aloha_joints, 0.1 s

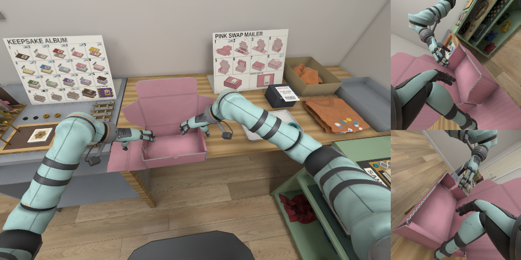R joints 50 39 -38 102 88 -79 -4, 507 -72 873, 16 -1 -99, 23 97 3, 81, tips 13 -10 103, 18 88 104, 3 89 105. L joints 31 31 -13 109 89 -94 -15, 488 136 869, 24 -5 -97, -22 97 -11, 81, tips 12 11 103, 18 -90 104, 3 -91 104. Torso joints 230. Base. Head -8 43. Camera 148 -12 1349, 62 -10 -78, -14 -99 2
[0.539, 0.538, -0.234, 1.902, 1.550, -1.645, -0.270, 1.00, 0.012, 0.011, 0.103, 0.018, -0.090, 0.104, 0.003, -0.091, 0.104, 0.872, 0.679, -0.671, 1.774, 1.529, -1.379, -0.063, 1.00, 0.013, -0.010, 0.103, 0.018, 0.088, 0.104, 0.003, 0.089, 0.105, 0.230, 0.000, 0.000, 0.000, -0.140, 0.753]

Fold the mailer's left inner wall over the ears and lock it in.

[0.457, 0.568, -0.154, 1.944, 1.632, -1.639, -0.222, 1.00, 0.012, 0.011, 0.103, 0.018, -0.090, 0.103, 0.003, -0.091, 0.104, 0.937, 0.591, -0.716, 1.682, 1.489, -1.394, 0.109, 1.00, 0.013, -0.010, 0.104, 0.018, 0.089, 0.105, 0.003, 0.089, 0.105, 0.231, 0.000, 0.000, 0.000, -0.140, 0.753]
